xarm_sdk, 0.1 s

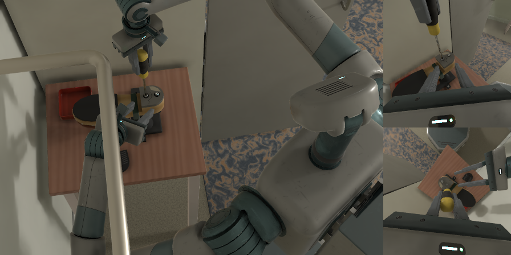R 613 41 346, 0 0 -100, 6 100 0, 31. L 570 95 218, 33 -73 -60, -91 -42 0, 50. Base. Camera -95 530 1586, 34 -33 -88, -68 -73 1
right.set_servo_cartesian([613.2, 40.5, 345.7, -179.8, 0.0, 176.5])
right.set_gripper_position(206)
left.set_servo_cartesian([570.2, 94.8, 217.8, 179.9, -53.0, -65.3])
left.set_gripper_position(332)
base.move(0.0, 0.0, 0.0)

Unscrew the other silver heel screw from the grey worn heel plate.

right.set_servo_cartesian([613.7, 39.8, 341.7, -179.8, -0.1, 214.5])
right.set_gripper_position(0)
left.set_servo_cartesian([570.3, 94.8, 217.9, 179.9, -53.0, -65.2])
base.move(0.0, -0.1, 0.0)
